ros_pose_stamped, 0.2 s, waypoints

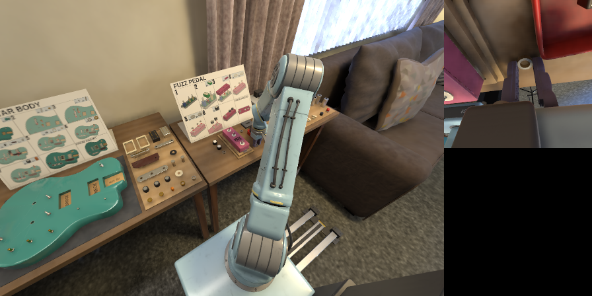R 433 -330 817, -1 1 -100, 1 -100 -1, 18. Camera 7 142 1446, 58 -37 -73, -54 -84 0
pose: {position: {x: 0.4335, y: -0.3300, z: 0.8167}, orientation: {x: -1.000, y: -0.003, z: 0.003, w: 0.004}}
gripper: {position: 0.0181}

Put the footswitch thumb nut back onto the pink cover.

pose: {position: {x: 0.4331, y: -0.3286, z: 0.8307}, orientation: {x: -1.000, y: -0.021, z: 0.003, w: 0.004}}
gripper: {position: 0.0000}
